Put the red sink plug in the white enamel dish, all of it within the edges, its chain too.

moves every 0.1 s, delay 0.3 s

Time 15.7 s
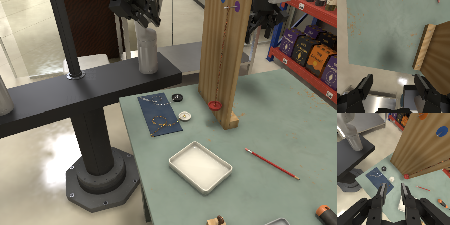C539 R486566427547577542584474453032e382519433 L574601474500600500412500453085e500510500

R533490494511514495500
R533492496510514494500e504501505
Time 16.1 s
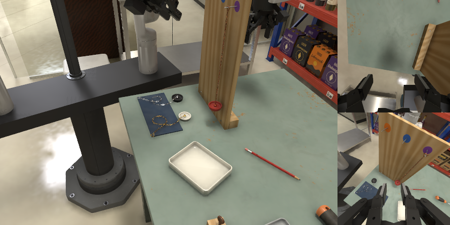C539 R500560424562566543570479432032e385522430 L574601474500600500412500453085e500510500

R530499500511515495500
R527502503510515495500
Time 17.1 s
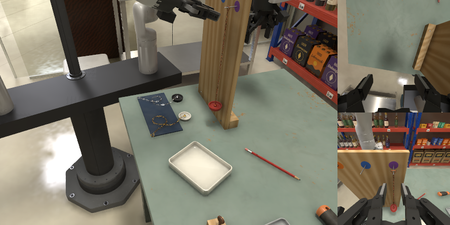C539 R524560423587542527529500404032e384519437 L574601474500600500412500453085e501510500

R511512504
R517517506
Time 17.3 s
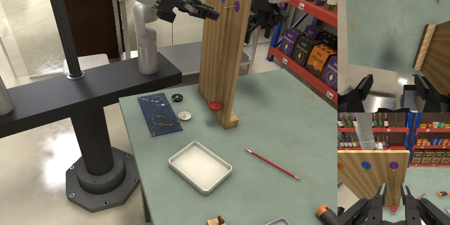C539 R524559424587542526529500404032e384519437 L574601474500600500412500453085e501510500

R519514506
R516509504
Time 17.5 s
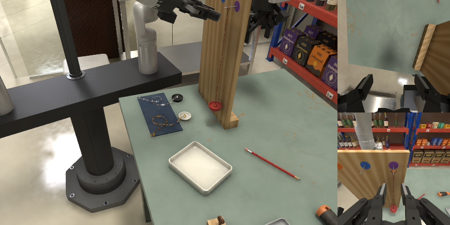C539 R525561424587542526529500404032e384519437 L574601474500600500412500453085e501510500

R513508504
R508506503
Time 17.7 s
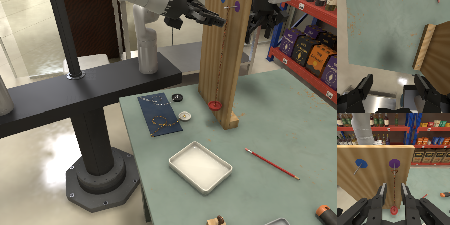C539 R529565425587542527530500404032e388522437 L574601474500600500412500453085e500510500

R503501501
hold
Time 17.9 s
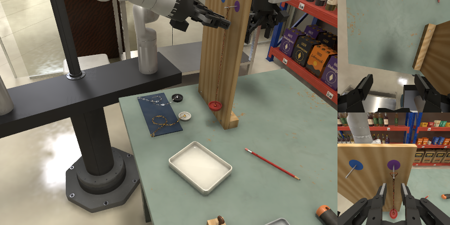C539 R532566426587542526529500404032e391524436 L574601474500600500412500453085e500510500

hold
R500500499500500500468
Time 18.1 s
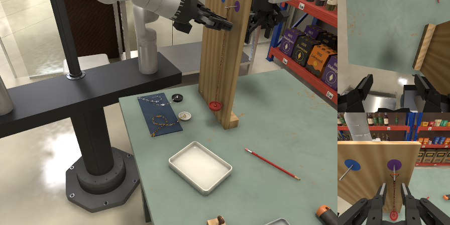C539 R534568427587542527529500404032e393526437 L574601474500600500412500453085e500510500

hold
hold
hold
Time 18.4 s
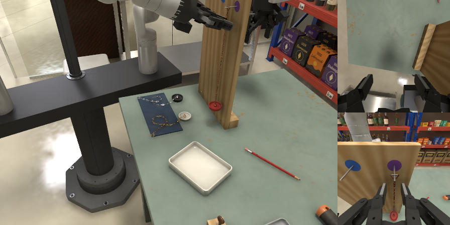C539 R534568427587542527529500404032e393526437 L574601474500600500412500453085e500510500

hold
hold
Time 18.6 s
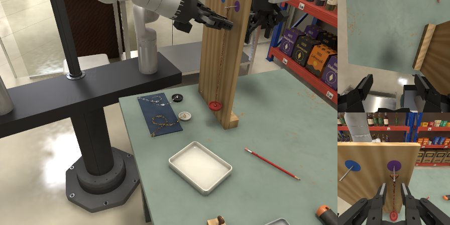C539 R534567427587542527529500404032e393526437 L574601474500600500412500453085e500510500

hold
hold
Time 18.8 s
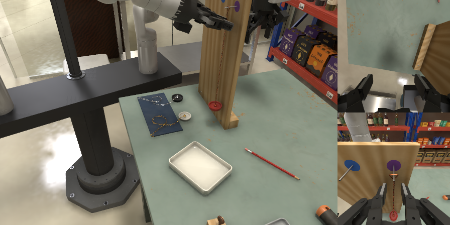C539 R534567427587542526529500404032e393526436 L574601474500600500412500453085e500510500

hold
hold
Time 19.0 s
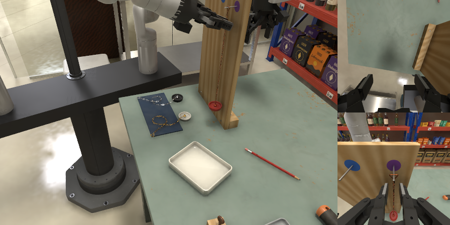C539 R534568427587542527529500404017e393526436 L574601474500600500412500453085e500510500

hold
R498498500
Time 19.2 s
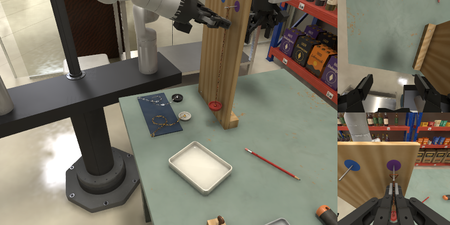C539 R534568427587542527529500404002e393526436 L574601474500600500412500453085e501510500

R496497499
R493494498
R490492497
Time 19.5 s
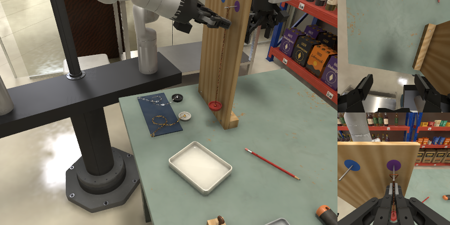C539 R534568427587542527529500404002e393526436 L574601474500600500412500453085e501510500

R489491496
R489491496
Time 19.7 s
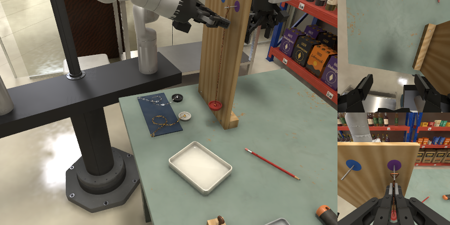C539 R533567427587542526529500404002e392525437 L574601474500600500412500453085e501510500

R488493497
R488494497
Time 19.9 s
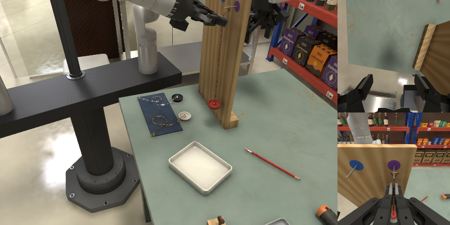C539 R532566426587542526529500404002e390524436 L574601474500600500412500453085e501510500

R488495496
R489497497
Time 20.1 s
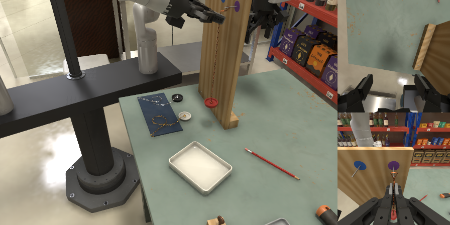C539 R529564425587542526529500404002e388522436 L574601474500600500412500453085e501510500

R490498497
R492499497
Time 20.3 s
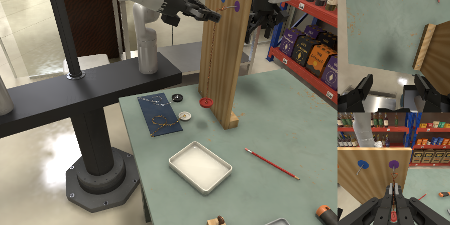C539 R526562424587542526529500404002e385520436 L574601474500600500412500453085e501510500

R495501498e499498503
hold
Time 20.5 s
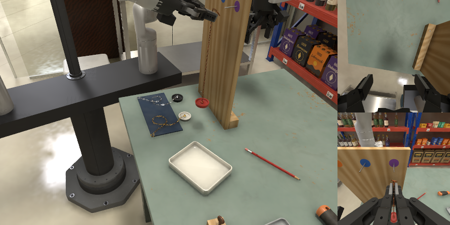C539 R523561423587542526529500404002e383519436 L574601474500600500412500453085e501510500

hold
hold
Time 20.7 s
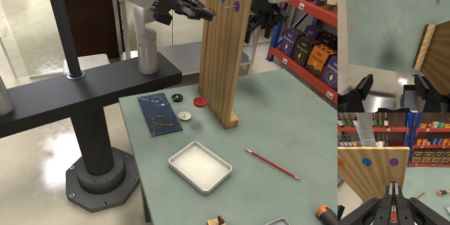C539 R521561423587542526529500404002e382518436 L574601474500600500412500453085e501510500

hold
hold
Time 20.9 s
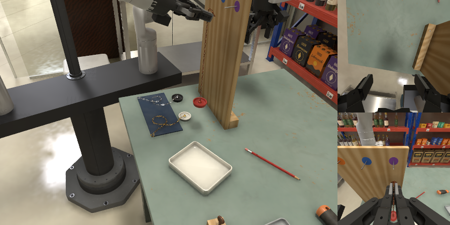C539 R521561423587542527529500404002e382517437 L574601474500600500412500453085e501510500

hold
hold
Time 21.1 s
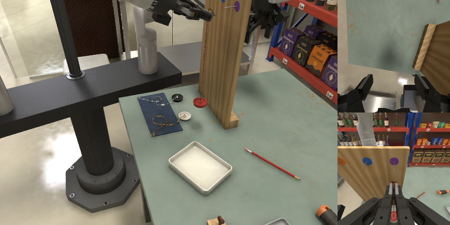C539 R521561423587542527529500404002e382517437 L574601474500600500412500453085e501510500

hold
hold
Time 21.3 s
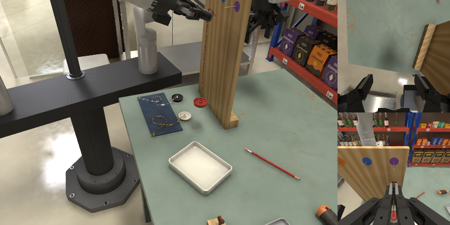C539 R521561423587542527529500404002e382517437 L574601474500600500412500453085e501510500

hold
hold
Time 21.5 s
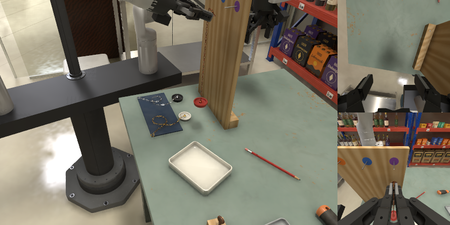C539 R521561423587542527529500404002e382517437 L574601474500600500412500453085e500510500

hold
hold
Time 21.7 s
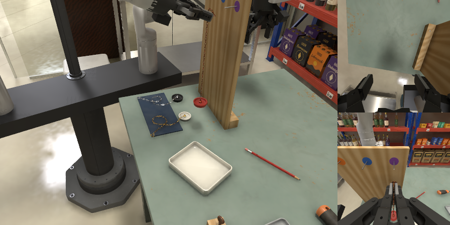C539 R521561423587542527529500404002e382517437 L574601474500600500412500453085e500510500

hold
hold
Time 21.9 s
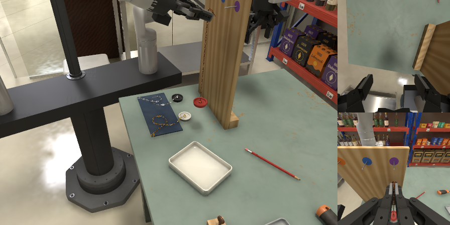C539 R521561423587542527529500404002e382517437 L574601474500600500412500453085e500510500

hold
hold
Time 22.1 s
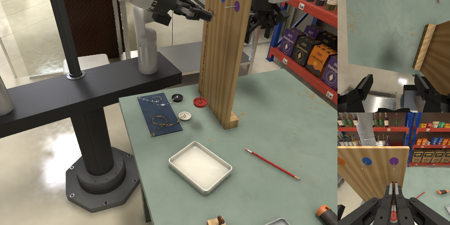C539 R521561423587542527529500404002e382517437 L574601474500600500412500453085e500510500

hold
hold
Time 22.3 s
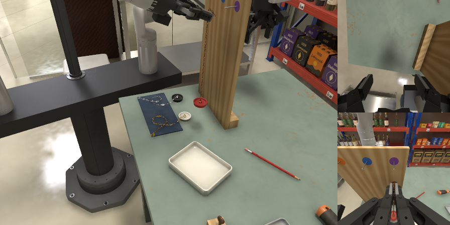C539 R521561423587542527529500404002e382517437 L574601474500600500412500453085e500510500

hold
hold
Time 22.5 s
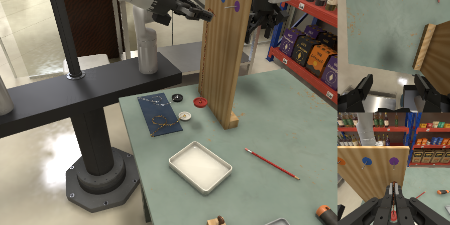C539 R521561423587542527529500404002e382517437 L574601474500600500412500453085e500510500

hold
hold
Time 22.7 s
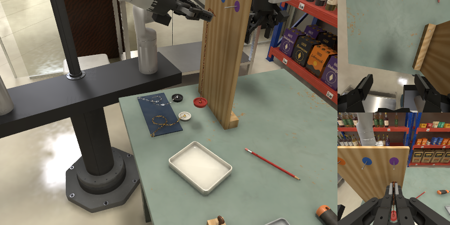C539 R521561423587542527529500404002e382517437 L574601474500600500412500453085e500510500

hold
hold
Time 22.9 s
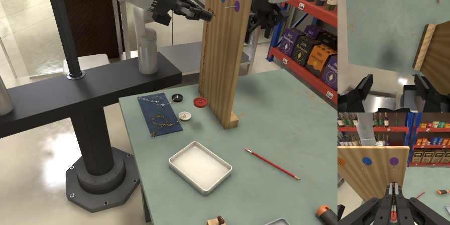C539 R521561423587542527529500404002e382517437 L574601474500600500412500453085e500510500

hold
hold
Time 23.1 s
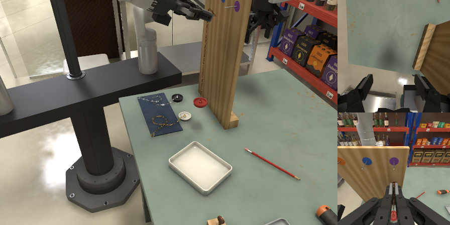C539 R521561423587542527529500404002e382517437 L574601474500600500412500453085e500510500

hold
hold
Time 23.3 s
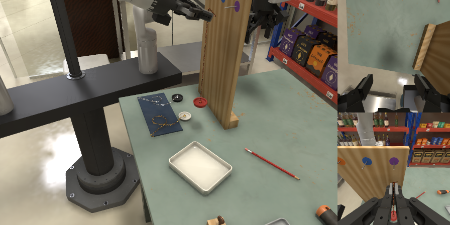C539 R521561423587542527529500404002e382517437 L574601474500600500412500453085e500510500

hold
hold
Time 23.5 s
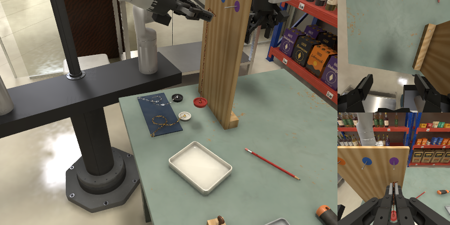C539 R521561423587542527529500404002e382517437 L574601474500600500412500453085e500510500

hold
hold
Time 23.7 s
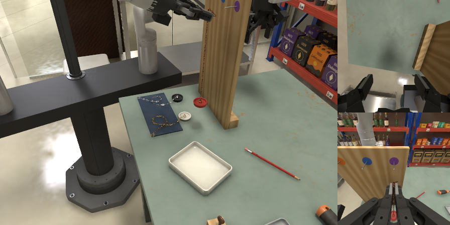C539 R521561423587542527529500404002e382517437 L574601474500600500412500453085e500510500

hold
hold
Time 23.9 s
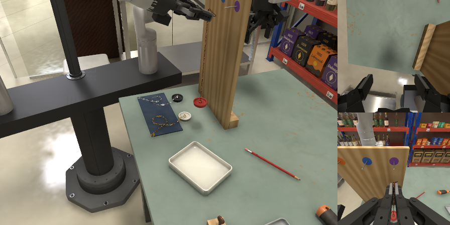C539 R521561423587542527529500404002e382517437 L574601474500600500412500453085e500510500

R499502494500501501500
R498504488500503501500
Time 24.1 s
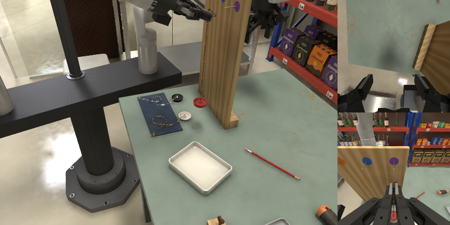C539 R521561423587542527529500404002e382517437 L574601474500600500412500453085e500510500

R497506481500505501500
R496508478500507502500
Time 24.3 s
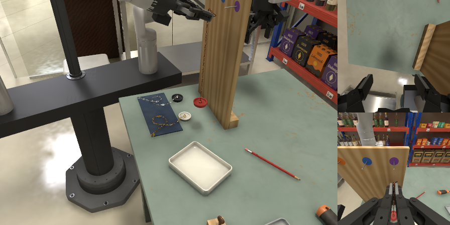C539 R521561423587542527529500404002e382517437 L574601474500600500412500453085e500510500

R495509471500509503500
R495511467499510503500
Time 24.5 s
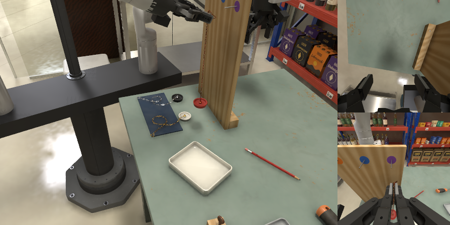C539 R520562420587543525527500404002e382518437 L574601474500600500412500453085e500510500

R495513464499511503500
R495514464500511503500
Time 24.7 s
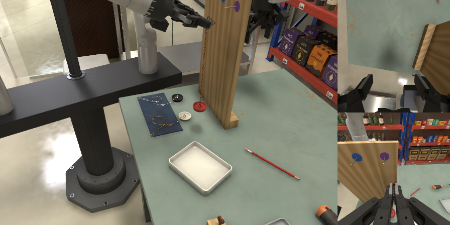C539 R520564415587544520522501403002e381517437 L574601474500600500412500453085e500510500

R495513464500511503500
R494512465499511503500
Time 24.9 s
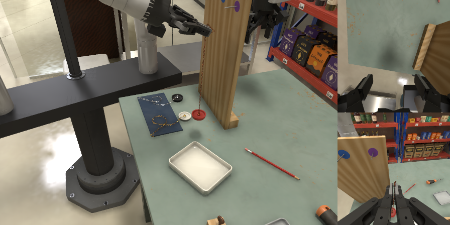C539 R518566408588546513515501401002e381517436 L574601474500600500412500453085e500510500

R495510470499510503500
R497509475499508502500
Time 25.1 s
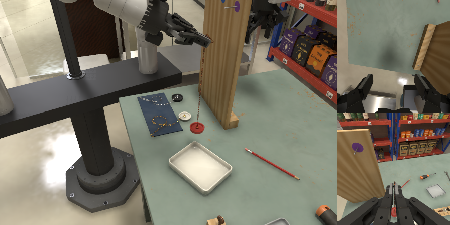C539 R517569400587548506507501400002e382518436 L574601474500600500412500453085e500510500

R498507481500506502500
R497505486500505502500
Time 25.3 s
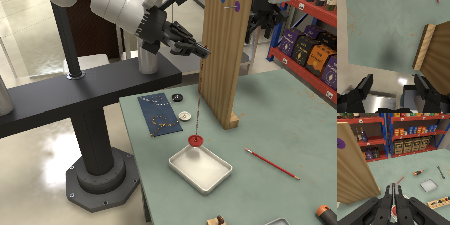C539 R516572391586550499498501400002e383518436 L574601474500600500412500453085e500510500

R499502494
hold
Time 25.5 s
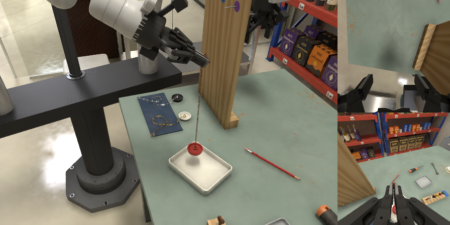C539 R515573387586552494493500400002e384519436 L574601474500600500412500453085e500510500

hold
hold
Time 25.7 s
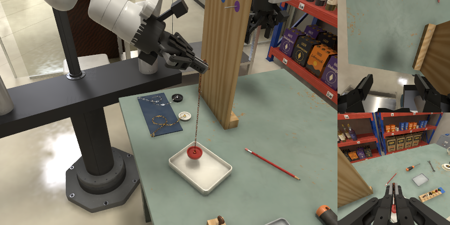C539 R514575382584553490489500401002e385520436 L574601474500600500412500453085e500510500

hold
hold
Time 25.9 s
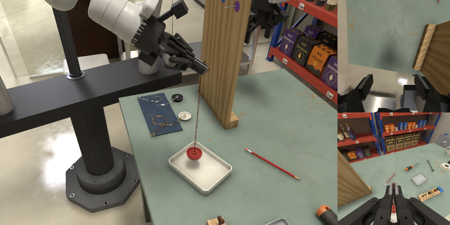C539 R514575382584553490488500401002e385520436 L574601474500600500412500453085e500510500

hold
hold
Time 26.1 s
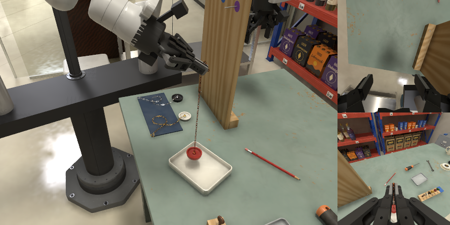C539 R514575382584553490488500401002e385520437 L574601474500600500412500453085e500510500

hold
hold
